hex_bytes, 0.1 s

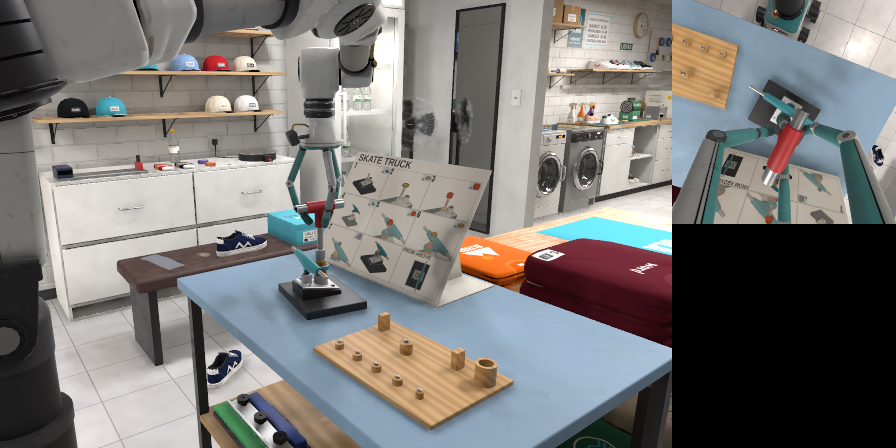R -33 262 1033, 0 100 0, -42 0 91, 29, tips 0 -21 199, 18 10 199, -18 11 199. Base. Camera 437, 0 25 97, 100 0 0

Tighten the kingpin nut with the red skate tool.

801800807800800785D4F800800800800800800800800800800800800
